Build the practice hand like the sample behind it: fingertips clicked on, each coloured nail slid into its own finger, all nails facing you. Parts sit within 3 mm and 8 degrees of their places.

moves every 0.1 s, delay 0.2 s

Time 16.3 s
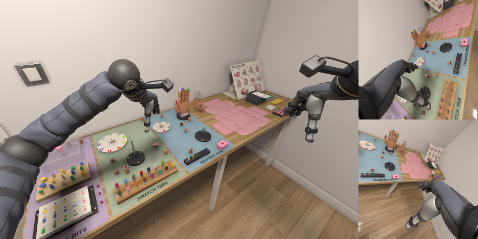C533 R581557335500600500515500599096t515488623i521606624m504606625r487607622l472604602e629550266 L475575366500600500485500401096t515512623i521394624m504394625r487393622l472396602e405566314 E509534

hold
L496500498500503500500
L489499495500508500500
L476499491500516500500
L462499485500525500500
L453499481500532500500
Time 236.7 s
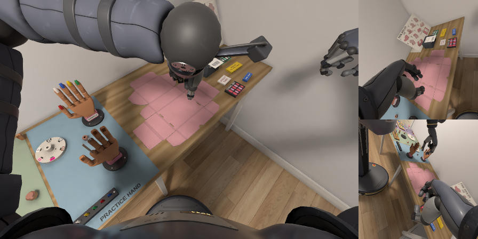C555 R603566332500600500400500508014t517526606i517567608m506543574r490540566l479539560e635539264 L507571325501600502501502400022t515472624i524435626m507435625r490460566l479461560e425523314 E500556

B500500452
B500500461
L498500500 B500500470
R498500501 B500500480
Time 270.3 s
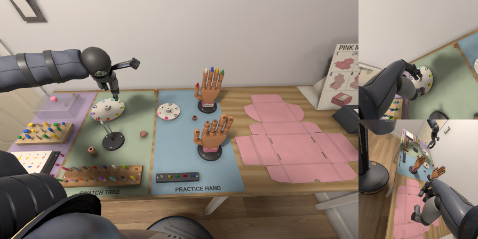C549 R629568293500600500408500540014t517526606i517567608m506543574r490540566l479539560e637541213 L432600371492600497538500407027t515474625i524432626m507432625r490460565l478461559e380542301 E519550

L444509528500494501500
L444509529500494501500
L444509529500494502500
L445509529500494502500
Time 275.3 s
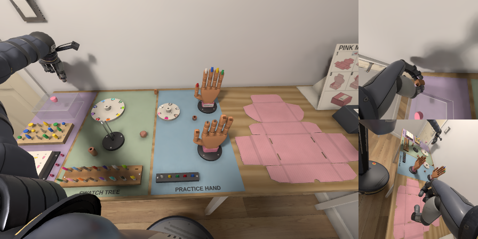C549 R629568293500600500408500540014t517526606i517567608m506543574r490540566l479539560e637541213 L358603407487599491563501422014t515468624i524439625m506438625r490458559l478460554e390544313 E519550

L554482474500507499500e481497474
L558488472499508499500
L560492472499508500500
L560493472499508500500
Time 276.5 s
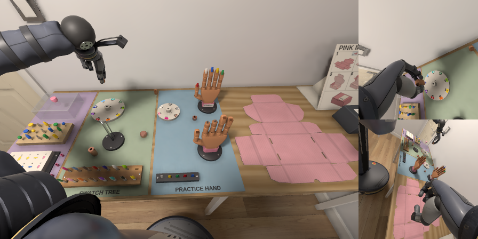C549 R629568293500600500408500540014t517526606i517567608m506543574r490540566l479539560e637541213 L427583375485599496534501406014t515468624i524439625m506438625r490458559l478460554e381538301 E519550

L560493471498509499500e527475522
L559493470499509499500
L559493469499509500500
L558494468499510500500e540477523
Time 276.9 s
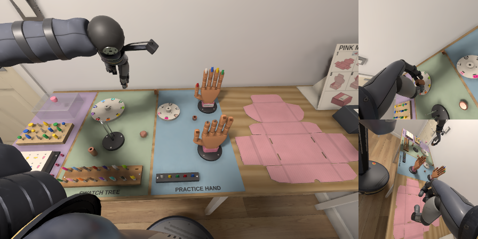C549 R629568293500600500408500540014t517526606i517567608m506543574r490540566l479539560e637541213 L453580362484599497522501402014t515468624i524439625m506438625r490458559l478460554e391530310 E519550

L545496475499508499500e533482516
L521498488
hold
L498500501t502494498
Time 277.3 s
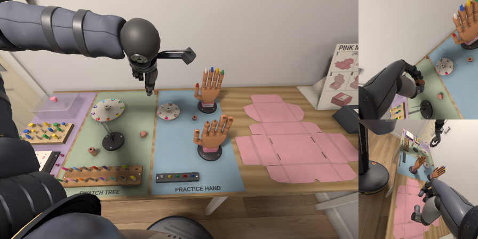C549 R629568293500600500408500540014t517526606i517567608m506543574r490540566l479539560e637541213 L477577350484599499509501400014t515468624i524439625m506438625r490458559l478460554e406520319 E519550

hold
L513499493500503500500
L536497478500508500500
L552496468500511500500e547481514
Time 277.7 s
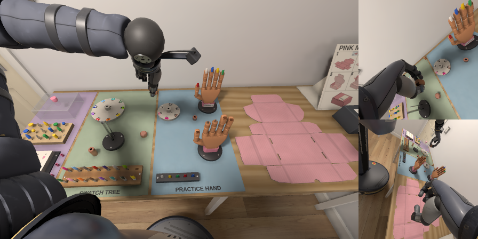C549 R629568293500600500408500540014t517526606i517567608m506543574r490540566l479539560e638541213 L478577349485599499508500400014t516468624i524439625m506438625r490458559l478460554e407520320 E519550

L557496464500512500500e554479512
L556496463500513500500e557482508
L554497462500514500500t500494499
L553497462500514499500
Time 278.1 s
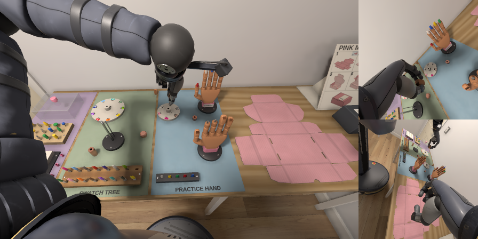C549 R629568293500600500408500540014t517526606i517567608m506543574r490540566l479539560e637541213 L497576338484599501494500400014t516468624i524439625m506439625r490458559l478460554e424513325 E519550

L553498462499514499500
L553501462499514500500e556493495
L551507464500513500500e555496492
L544516468500512499500e549505493
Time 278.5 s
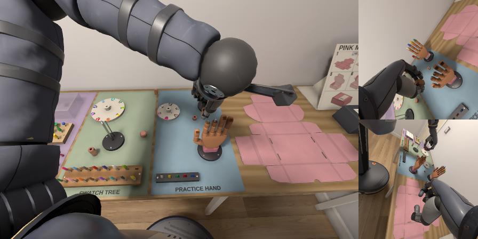C549 R629568293500600500408500540014t517526606i517567608m506543574r490540566l479539560e637541213 L524575319485599505471500404014t515468624i524439625m506439625r490458559l478460554e456508326 E519550

L534529475500509499500e542513496
L523542484500506499500e536520499
L513554491500504500500e531530504
L506562496e523551514
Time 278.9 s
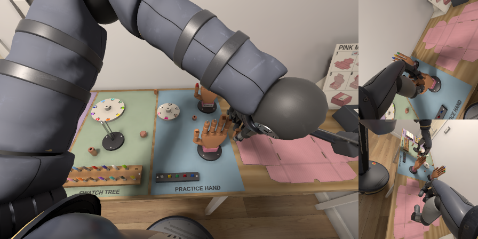C549 R629568293500600500408500540014t517526606i517567608m506543574r490540566l479539560e637541214 L541582308485599507457500410014t515468624i524439625m506439625r490458559l478460554e471510324 E519550

L502565499e514573520
L500564500e504582519
L499558500500500499500e499578511
L498546500e496559504
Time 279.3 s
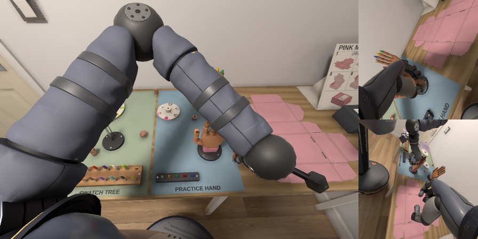C549 R629568293500600500408500540014t517526606i517567608m506543574r490540566l479539560e637541213 L545611305485599507454500411014t515468624i524439625m506439625r490458559l478460554e482540330 E519550

L499531499e496536501
L500518499e497525499
L500510500e496517500
L500505501e497510500
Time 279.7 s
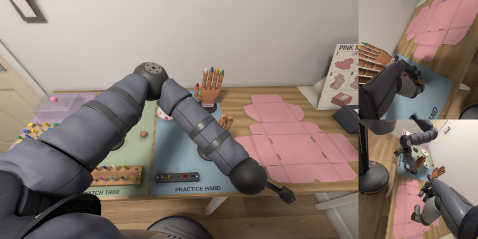C549 R629568293500600500408500540014t517526606i517567608m506543574r490540566l479539560e637541213 L545628305486599507454500411014t515468624i524439625m506439625r490458559l478460554e482558331 E519550

L500504500
L499503499t499494498i499504499
hold
hold
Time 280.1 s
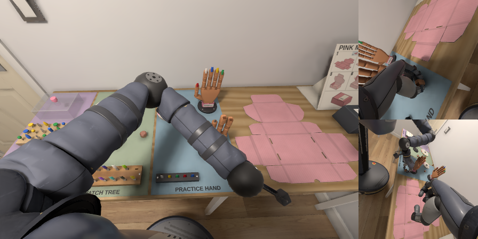C549 R629568293500600500408500540014t517526606i517567608m506543574r490540566l479539560e637541213 L545631305486599507454500411014t515468624i524439625m506439625r490458559l478460554e481563331 E519550

Lt500495499i499502499m500502500
Lt500498500i500501500m500501500
Lt501501500i500499500m500499500
L500500500t501502500i500498500m500498500
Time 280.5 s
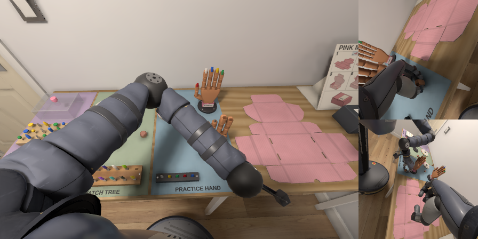C549 R629568293500600500408500540014t517526606i517567608m506543574r490540566l479539560e637541213 L544631305486599507454500411014t514468624i523440625m506438625r490458559l478460554e481563331 E519550

Lt500503500i500496500m500496500
Lt500504500i500495500m500495500
Lt500504500i500494500r500501503l500500502
Li500496500r500502503l500501504
